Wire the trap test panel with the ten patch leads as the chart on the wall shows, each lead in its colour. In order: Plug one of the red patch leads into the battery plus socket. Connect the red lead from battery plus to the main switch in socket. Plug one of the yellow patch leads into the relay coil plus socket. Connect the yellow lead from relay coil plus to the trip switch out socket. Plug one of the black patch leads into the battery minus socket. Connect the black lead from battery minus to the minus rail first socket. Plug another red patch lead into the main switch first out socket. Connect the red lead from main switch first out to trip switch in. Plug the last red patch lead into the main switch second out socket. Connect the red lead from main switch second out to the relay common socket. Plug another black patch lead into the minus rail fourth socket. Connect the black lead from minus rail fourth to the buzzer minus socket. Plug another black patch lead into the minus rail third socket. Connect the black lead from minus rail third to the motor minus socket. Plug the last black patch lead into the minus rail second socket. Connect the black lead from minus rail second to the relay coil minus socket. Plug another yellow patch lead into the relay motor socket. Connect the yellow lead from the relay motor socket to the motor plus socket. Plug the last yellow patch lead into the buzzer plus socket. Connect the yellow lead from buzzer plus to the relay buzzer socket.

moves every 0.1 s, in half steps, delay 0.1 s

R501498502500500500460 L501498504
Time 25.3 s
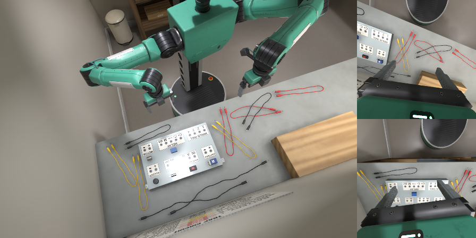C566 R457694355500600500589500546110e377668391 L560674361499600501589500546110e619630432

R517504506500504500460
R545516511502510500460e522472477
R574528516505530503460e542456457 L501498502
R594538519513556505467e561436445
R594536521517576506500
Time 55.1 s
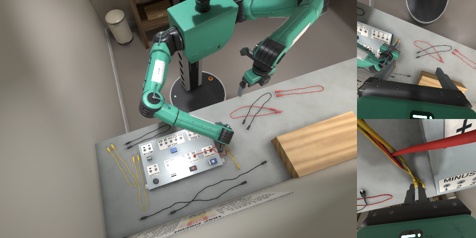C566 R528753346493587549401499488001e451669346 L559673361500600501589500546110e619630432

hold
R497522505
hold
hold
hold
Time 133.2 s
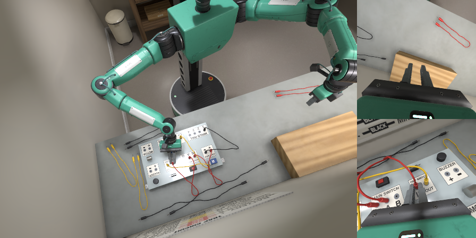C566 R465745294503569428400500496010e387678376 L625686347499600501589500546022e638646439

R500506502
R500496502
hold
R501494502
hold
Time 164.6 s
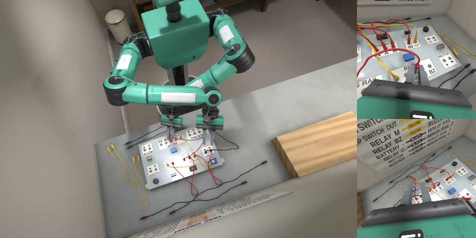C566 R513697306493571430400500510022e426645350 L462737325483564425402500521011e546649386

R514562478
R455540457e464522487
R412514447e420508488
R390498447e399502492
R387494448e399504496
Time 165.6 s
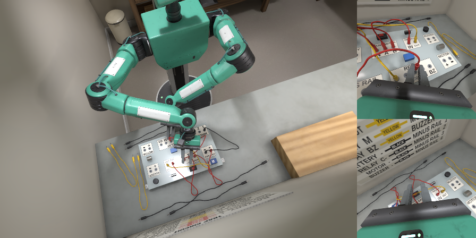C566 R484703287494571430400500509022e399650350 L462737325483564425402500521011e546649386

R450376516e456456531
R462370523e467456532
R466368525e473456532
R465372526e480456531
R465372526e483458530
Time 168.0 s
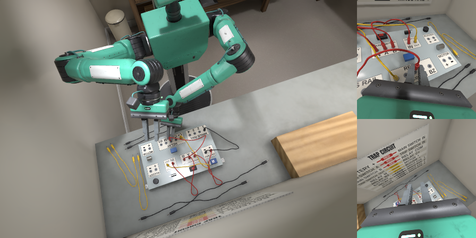C566 R461639295493571430400500510022e383627367 L462738325483564425402500521011e546649386

L502522501
L501520503e496516494
L501518503e493514495
L502522501e493516495
L502520501
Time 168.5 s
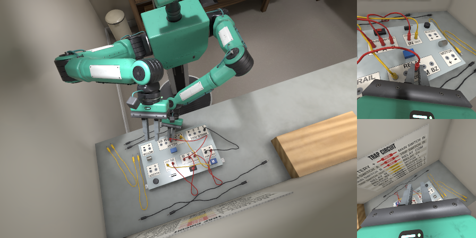C566 R461639296493571430400500510022e383627367 L462743325483564425402499521011e545653385

L502520501
L502524501
L502524501
L502520501
hold
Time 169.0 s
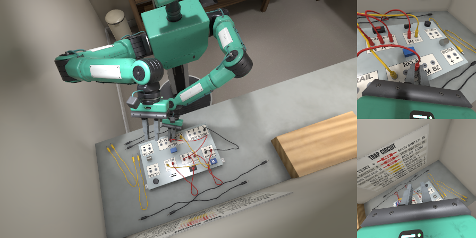C566 R461639296493571430400500510022e383627367 L462745325483563424402499521011e545656384

hold
L502510501
L501500503
L501498503
hold
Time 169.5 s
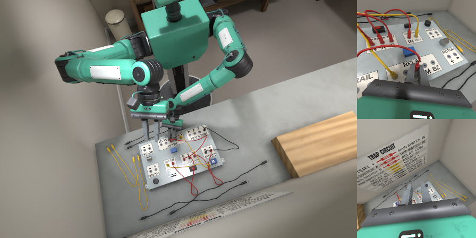C566 R461640295493571430400500510022e383627367 L462745325483564425402499521011e545656384

hold
hold
hold
L501498503502500501510
L501498503502500501507
hold
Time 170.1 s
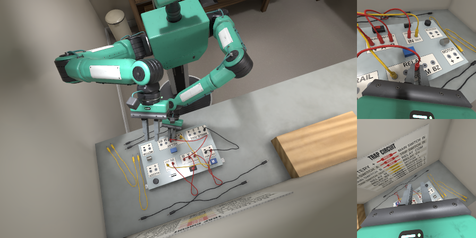C566 R461639295493571430400500510022e383627367 L462745325483565426402499521016e545655384

hold
L501496503
L502490510
L505482519
L507470529e507474509
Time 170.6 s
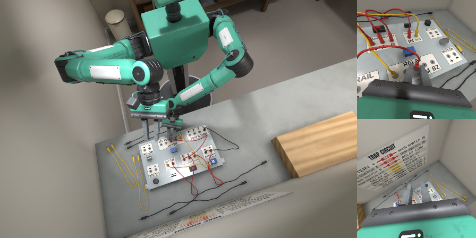C566 R461639295493571430400500510022e383627367 L462744326483565426402499521018e546655384

L508462536e510464513
L510456537e513464514
L514452534e517464516
L519438532e525452524
L528424531501496503504e537444531
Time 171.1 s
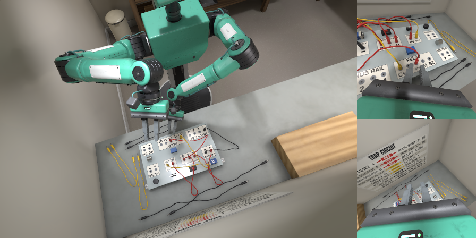C566 R461639295493571430400500510022e383627367 L464733335483565426402499521018e549645388

L555420528505484513500e562450537
L582432522510472522500e588466539
R503498503 L605450519512464527500e606486541
L620470520513460530500e614502544
L627482524513460531500e619510553
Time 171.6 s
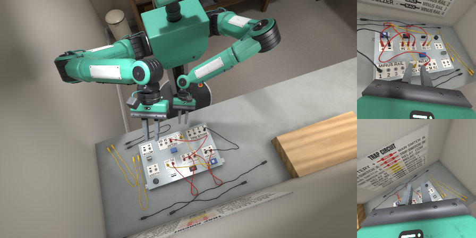C566 R461639295493571430400500510022e383627367 L481717340487567427401485503022e568634398

L631488525512460529500e618514561
L635490525512460529500e614518570
L635490525510458528500e612522578
L635492525510458528500e606526584
L637492526509458525500e598530592
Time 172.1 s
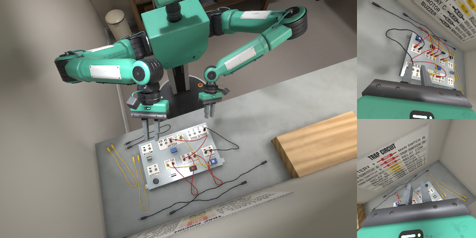C566 R461639295493571430400500510022e383627367 L519713347495573432417459462022e599638416

L635490525509458525500e589530599
L637490526509456525500e580534604
L634488527507456525500e569536603
L634490527505456524500e561538602
L633490524505456524500e553540601
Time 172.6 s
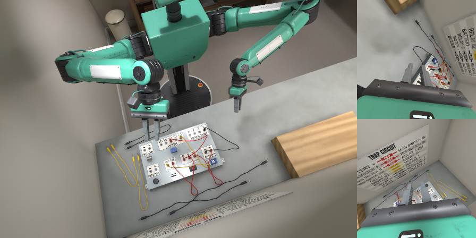C566 R461639296493571430400500510022e383627367 L555711353503577437450446432022e622646443

L635490525503456523500e542542596
L635490525503454523500e533542590
L632488526503454523500e524538582
L631488525502456520500e517538572
L633488524501458518500e514540565
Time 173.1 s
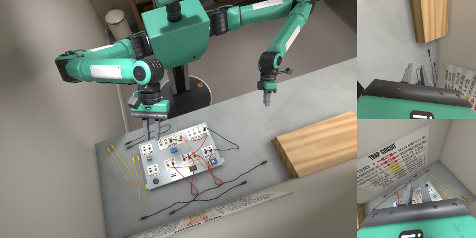C566 R462639296493571430400500510022e383627367 L591709359510581442494442418022e633657469

L635488525500464515500e510538559
L631488525500472511500e506530553
L619488522499480506500
L602488520500486504500
L581492515
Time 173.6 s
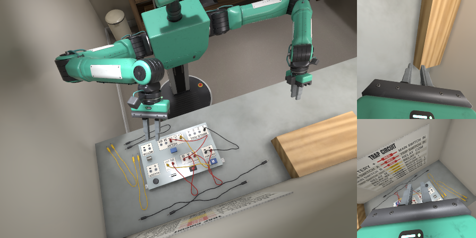C566 R462639296493571430400500510022e383627367 L626706365516582446523443421022e636667486

L556494511
L528494505
L506496502500498500500
L497496501
hold
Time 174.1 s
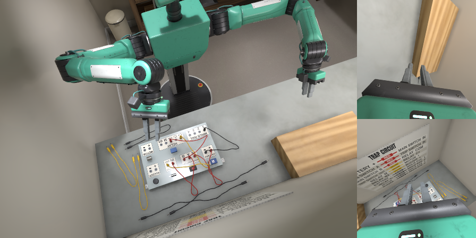C566 R462639296493571430400500510022e383627367 L636705367516583446525444421022e636670489

hold
hold
L495496502
L493496501
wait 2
L497498501
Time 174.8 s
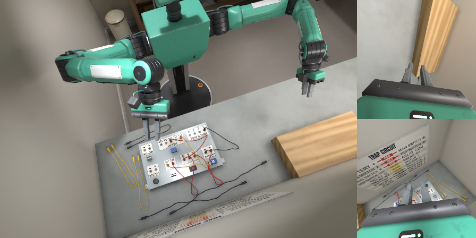C566 R462639296493571430400500510022e383627367 L636705367516583446525444421022e636670489

hold
B501501497
B502505486
B505510472
B508514457
B511518445
B512521436
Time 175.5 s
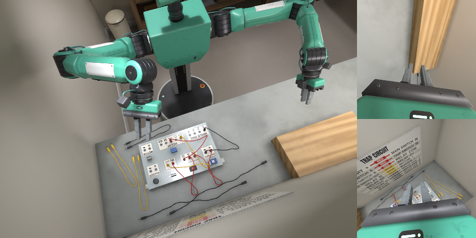C566 R452639296487571431402500518022e379627374 L631705354512583445519444420022e640670475

B514523430
B514524427
B514524426
B514523429
B512521438
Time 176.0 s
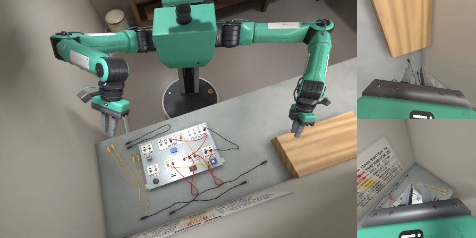C566 R423639302472571435408500540022e368627397 L610705317499583444500444417022e648670428

B510518447
B507513459
B505508474
B502504488
hold
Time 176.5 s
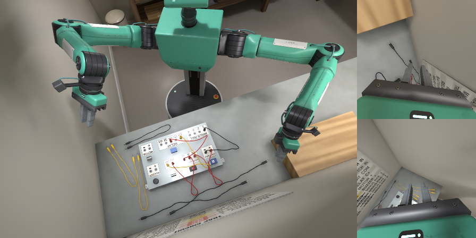C566 R399639313460571442418500557022e365627414 L586705290488583445484444419022e645670396

hold
hold
hold
hold
hold
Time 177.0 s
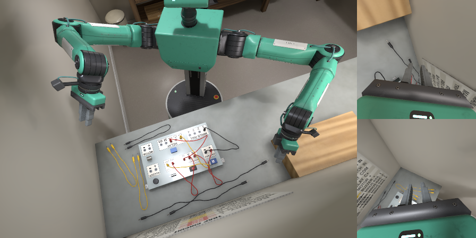C566 R399639313459571442418500558022e365627414 L585705289488583445483444419022e645670395

hold
L498520504503512488500
L499542506507528471500
L501550506515550454500
L503542508522564443500
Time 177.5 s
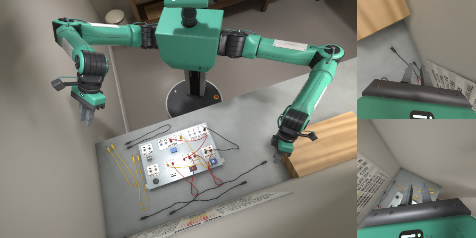C566 R399639313459571442418500558022e365627414 L585711290492586450464451421022e645670394

L503538510528572443500e469466453
L503536512530576444500e464464452
L503532512533580450500
L503534512539580453500
L503532510542580459500e458492444
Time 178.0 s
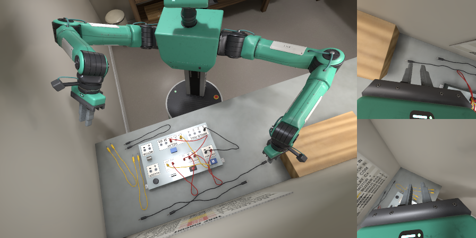C566 R399639313459571442418500558022e365627414 L586721292509595471411495456022e637663383

L503532510544582463500e458500444
L503532510549582468500
L503530512551582474500
L501530512556580480500
L503530510559578483500
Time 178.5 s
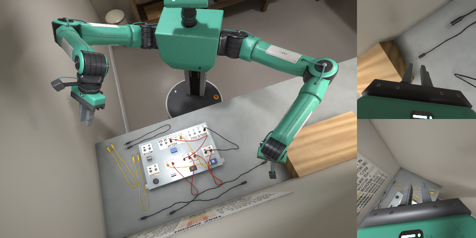C566 R399639313459571442418500558022e365627414 L588731294530595501413527542022e626661370

L501530510555570490500
L501532510550560494500e453506459
L501534508538544498500
L501532506524528499500
L500520504512512501500
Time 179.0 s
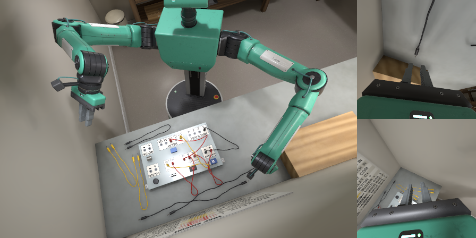C566 R398639313459571442418500558022e365627414 L588740296543588522451503587022e615662359

hold
hold
hold
hold
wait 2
L504518500501500494500
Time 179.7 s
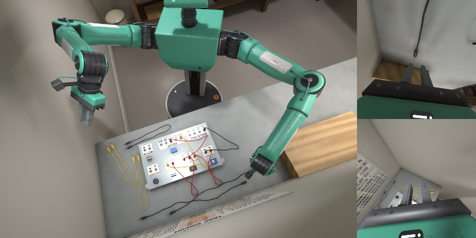C566 R399639313459571442418500558022e365627414 L588742296543587523453499588022e614664357

L510536497503500492500
L510544497503498492500
L506538499
L502532502500500498500
L500522502
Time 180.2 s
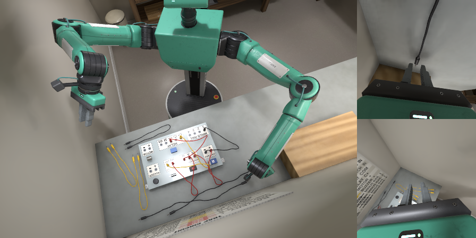C566 R398640313459571442418500558022e365627414 L590752295548584525453500588022e610668354

L500514502
L500510502
hold
hold
L498498502500500500478
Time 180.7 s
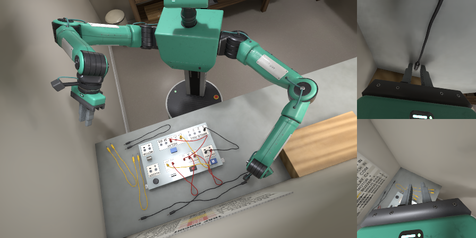C566 R399639313459571442418500558022e365627414 L590755295548584525453500588022e610670354

hold
hold
hold
L500498502
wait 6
L496472504
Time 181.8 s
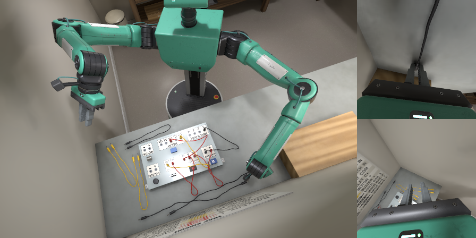C566 R398639313459571442418500558022e365627414 L590755295548584525453500588011e610670354

L489442507
L481410510498500500500e501456510
L473392513494496499500
L462390516480488498500
L448402522466480498500
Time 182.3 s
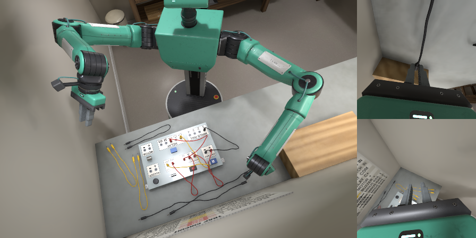C566 R399639313459571442418500558022e365627414 L586739296548585524452502588011e612662357

L431418528453472497500
L413436536448468500500
L398462542446466504500e491468505
L388480545447466508500e477470495
L382492545447466512500
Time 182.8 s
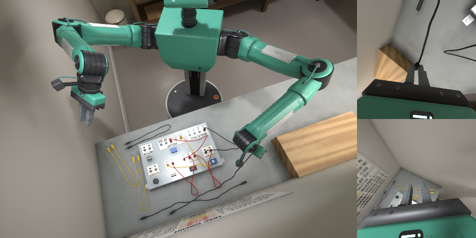C566 R399639313459571442418500558022e365627414 L567720304545589499433535565011e614651362

L379498548447466516500
L379500550448464520500
L381498550448466524500e436480469
L381496550451468526500e424476466
L383496549453468527500e411480464
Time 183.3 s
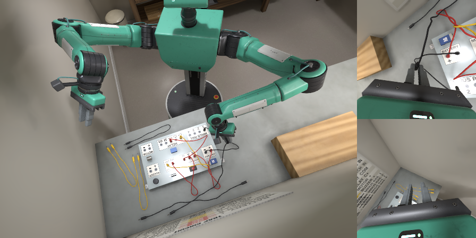C566 R398639313459571442418500558022e365627414 L535719316537587468413545520011e602646356

L381498548451468532500e401486463
L385500547454470535500e395492465
L398506542460474535500e398500469
L413512536463478532500
L431522530473484525500
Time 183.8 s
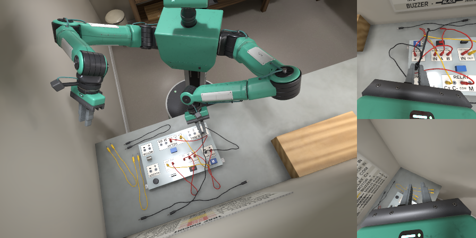C566 R398639313459571442418500558022e365627414 L505719328527577442404518480011e576642348

L446530524482490518500
L460540519489494511500
L470548515
L481550512e460532488
L489548509e469526491
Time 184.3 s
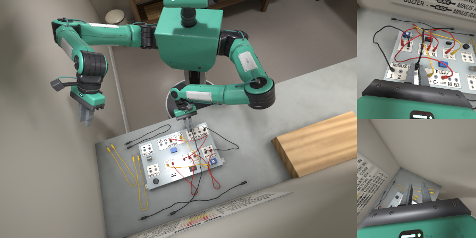C566 R398639313459571442418500558022e365627414 L491728334522571433405500470011e558649342

L495536507
L496526504
L498512502
hold
hold
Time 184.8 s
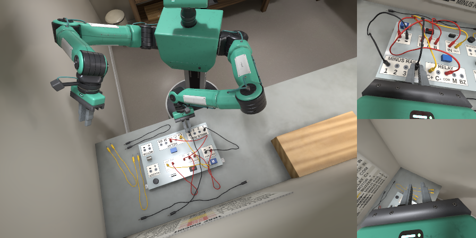C566 R398639313459571442418500558022e365627414 L488737336522571433405500470011e552654341

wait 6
L504500502
hold
hold
hold
L504498498490500497500
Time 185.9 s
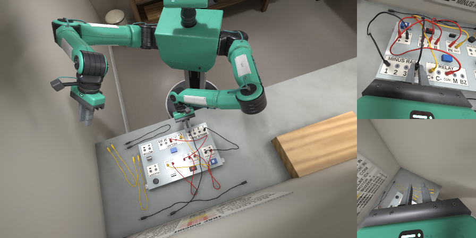C566 R398639313459571442418500558022e365627414 L489738336522571433405500470011e553654341

L506498495479500494500
L504498496477502495500
L504498496481502496500
L504498498490500497500
hold
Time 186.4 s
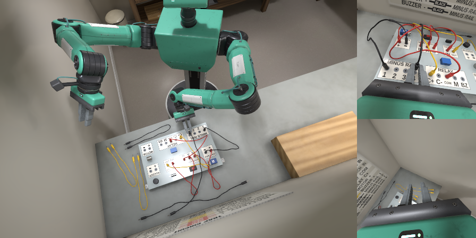C566 R398640313459571442418500558022e365627414 L490738334524559423404500471011e547654341

hold
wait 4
L502508502
L500518504502500500500
L500522504
L500520502
